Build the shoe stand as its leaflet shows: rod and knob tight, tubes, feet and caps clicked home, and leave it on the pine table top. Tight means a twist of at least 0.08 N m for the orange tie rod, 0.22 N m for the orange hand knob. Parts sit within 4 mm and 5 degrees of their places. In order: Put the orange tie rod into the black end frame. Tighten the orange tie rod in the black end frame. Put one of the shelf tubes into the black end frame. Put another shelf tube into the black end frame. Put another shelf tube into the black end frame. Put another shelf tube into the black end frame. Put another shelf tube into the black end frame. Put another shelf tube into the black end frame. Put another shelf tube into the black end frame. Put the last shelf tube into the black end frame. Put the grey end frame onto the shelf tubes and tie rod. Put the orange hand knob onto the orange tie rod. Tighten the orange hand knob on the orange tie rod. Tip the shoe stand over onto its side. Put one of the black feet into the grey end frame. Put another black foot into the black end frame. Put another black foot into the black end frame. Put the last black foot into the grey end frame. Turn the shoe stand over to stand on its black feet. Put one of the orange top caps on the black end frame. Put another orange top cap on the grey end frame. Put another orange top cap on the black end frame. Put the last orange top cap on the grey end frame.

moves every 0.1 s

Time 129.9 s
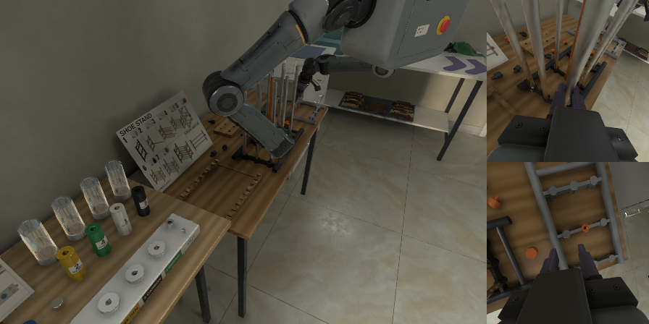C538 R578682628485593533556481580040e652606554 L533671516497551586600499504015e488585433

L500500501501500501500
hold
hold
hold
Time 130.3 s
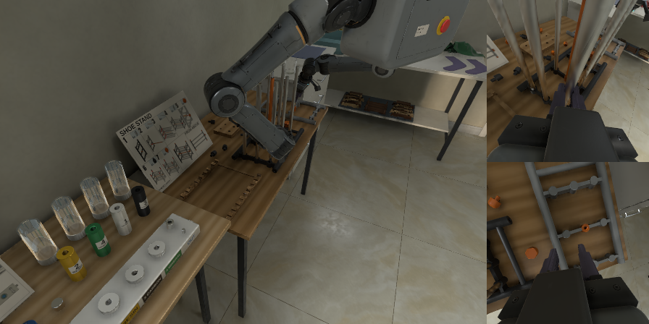C538 R578682628485593533556481580040e652606554 L533671517497550587600500504015e488585433

hold
hold
L499503501
L498506501
L499509501499500500500
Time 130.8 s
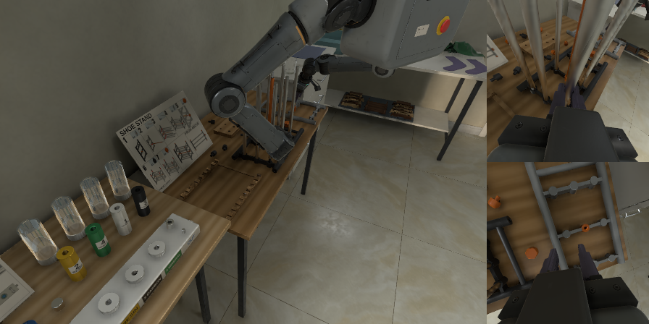C538 R578682628485593533556481580040e652606554 L533673517497550587600500504015e489586433

L500511500
L500512499
L500514499e503506506
L501513496498501500500
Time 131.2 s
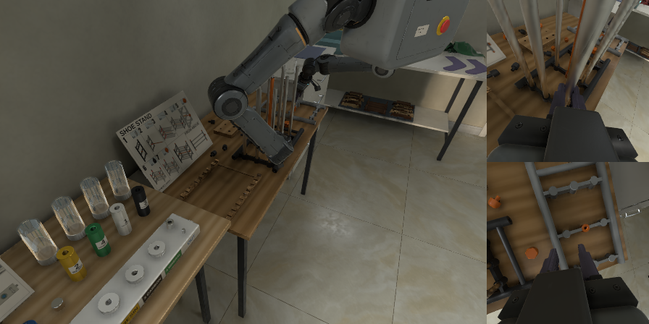C538 R578682628485593533556481580040e652607554 L533678517497550587600500504015e491588435

L502512494496501500500
L502513493
hold
L502512493495500500500
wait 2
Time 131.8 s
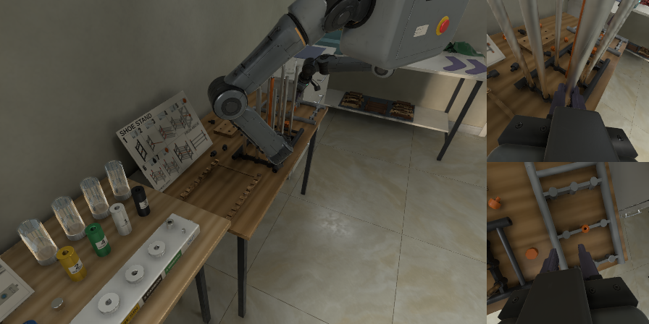C538 R577682628485593533556481580040e652607554 L533678517497550587600500503015e491589435

L501506496497500500500
L500501499499500500516
L500500500500500500500
hold
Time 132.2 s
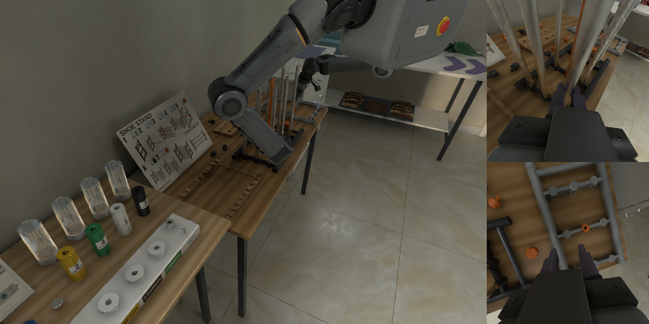C538 R578682628485593533556481580040e652607554 L533678517497550587600500503017e491589435

hold
hold
hold
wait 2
R501489499502492501500 L500498489
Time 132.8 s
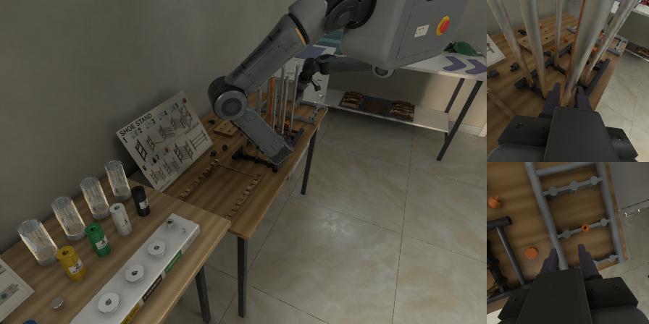C538 R578682628484593533555480581040e652607554 L533678517497550587600500503031e491589435

R503476498504483502500e524500501 L501495476500500500516
R506465496507475503500 L503494464498500500500
R507455496510468504500 L503494457496501500500
R508449495512466504500 L503495449493501500500e493482479
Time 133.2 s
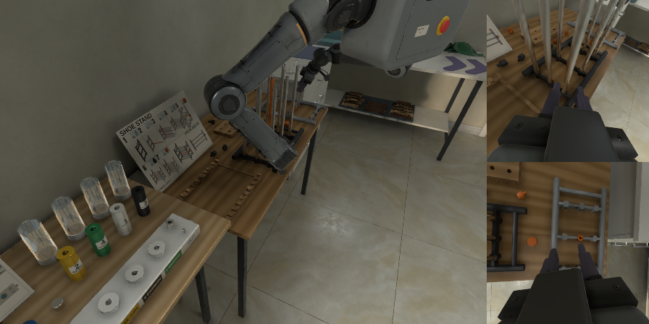C538 R580667627469588535525473593040e666606555 L534676502498553585600501503031e489584427

R509447494514467504500 L504497443489501501500e493480479
R509445494516468505500 L504499442486501501500e494477475
R511445493517469505500 L503501442485501500500e497476472
R512444493518471505500 L502502443484501500500
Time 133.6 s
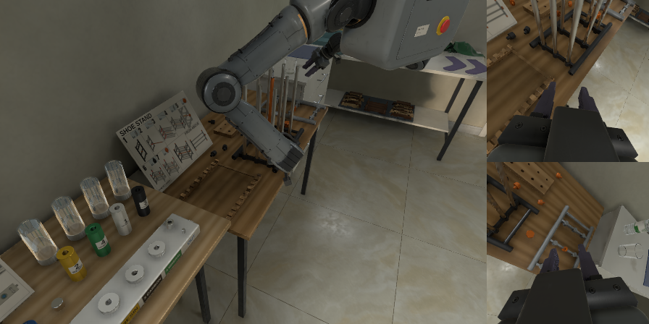C538 R585640623444576534479448582040e684600557 L535675473498571571600502501047e486574416

R512443493520473505500 L501503446484501501500
R511442492521474505500 L500504457486501501500
R512442491523474505500 L499504469489501500500
R511445491524476504500 L499502484494501500500
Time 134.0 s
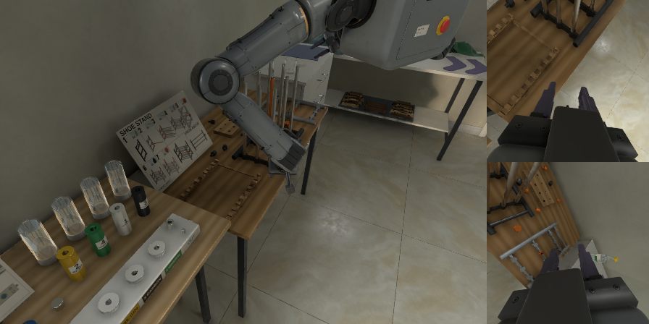C538 R590618620429562532458426552040e702589559 L535676457498582557600503499047e485566410

R510449491524478503500e528478497 L499501495
R508460493520483503500
R505472495514489503500
R502486497507494501500
